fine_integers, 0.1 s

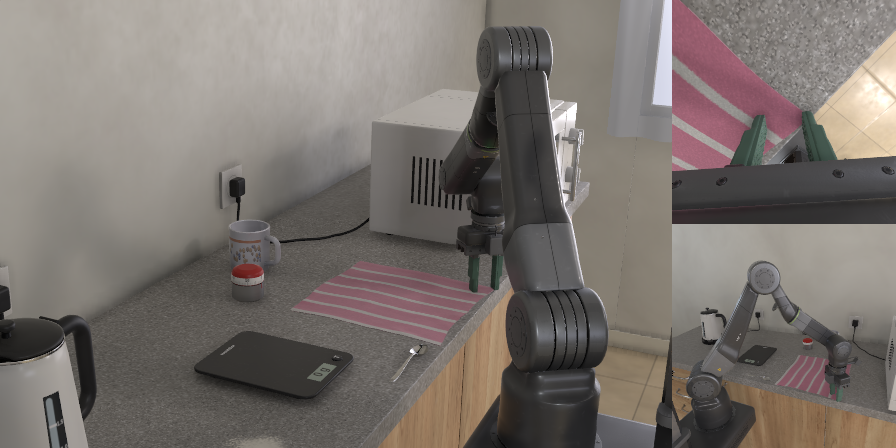R 299 -446 13, 0 0 -100, -73 -69 0, 36. Camera -204 1294 730, 41 -86 -32, -90 -44 1
29908,-44579,1337,28850,-12409,-34,3597

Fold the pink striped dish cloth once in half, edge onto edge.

30124,-44387,1073,28857,-12420,-49,2731
